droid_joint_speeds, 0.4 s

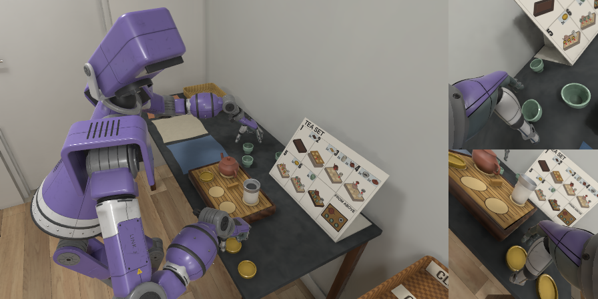R joints 28 53 -36 127 28 -57 25, 377 -158 792, -1 0 -100, 87 49 -1, 75, tips 15 2 124, 24 91 125, 6 92 125, -10 40 66. L joints 54 47 -24 79 51 -57 2, 584 375 832, 0 0 -100, -99 10 0, 96, tips 15 12 123, 24 -105 125, 6 -106 125, -10 -40 66. Torso joints 441. Base. Camera 185 -762 1636, 19 79 -59, 98 -21 3

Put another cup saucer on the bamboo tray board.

[-0.02, -0.02, 0.00, -0.03, -0.04, 0.02, 0.01, 0.22, 0.000, 0.000, 0.000, 0.000, 0.000, 0.000, 0.000, 0.000, 0.000, 0.000, 0.000, 0.000, 0.00, 0.00, 0.00, 0.00, 0.00, 0.00, 0.00, 0.00, 0.000, 0.000, 0.000, 0.000, 0.000, 0.000, 0.000, 0.000, 0.000, 0.000, 0.000, 0.000, 0.000, 0.000, 0.000, 0.000]
